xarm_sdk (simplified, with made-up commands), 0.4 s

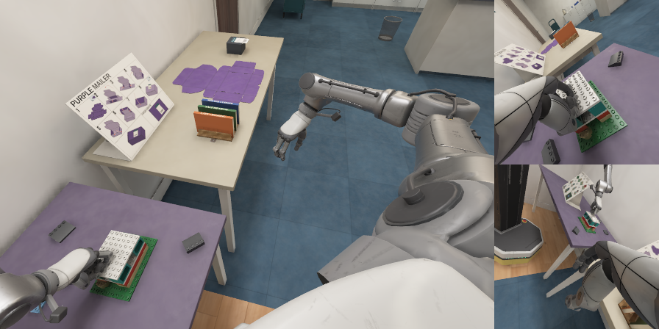R 540 -499 163, 0 1 -100, 0 100 1, 57, tips 13 14 134, 25 87 136, 7 88 135, -11 43 71. L 506 193 86, 1 -3 -100, -71 70 -3, 0, tips 25 -66 92, 24 -61 107, 6 -43 69, -11 -41 63. Base. Camera 119 -45 779, 55 -35 -75, -54 -84 0
right.set_servo_cartesian([540.1, -498.7, 163.2, 179.7, 0.0, -180.0])
right.set_gripper_position(469)
right.move_thumb(12.6, 14.1, 133.9)
right.move_index(25.4, 87.5, 135.5)
right.move_middle(6.5, 87.5, 135.1)
right.move_ring(-10.6, 43.2, 71.2)
left.set_servo_cartesian([506.1, 193.3, 85.6, -178.4, -0.7, -134.6])
left.set_gripper_position(0)
left.move_thumb(25.0, -66.4, 92.4)
left.move_index(24.3, -61.0, 106.8)
left.move_middle(5.5, -42.9, 69.2)
left.move_ring(-10.6, -40.6, 63.3)
base.move(0.0, 0.0, 0.0)

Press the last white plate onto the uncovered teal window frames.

right.set_servo_cartesian([540.9, -498.1, 163.4, 179.8, 0.0, -180.0])
right.set_gripper_position(468)
right.move_thumb(12.5, 14.4, 133.9)
right.move_ring(-10.6, 43.4, 70.9)
left.set_servo_cartesian([501.8, 197.4, 100.1, -180.2, -0.1, -135.0])
left.move_thumb(23.5, -64.1, 105.1)
left.move_index(23.3, -52.5, 65.4)
left.move_middle(5.6, -42.9, 69.7)
left.move_ring(-10.8, -40.5, 63.6)
base.move(-0.1, 0.0, 0.0)
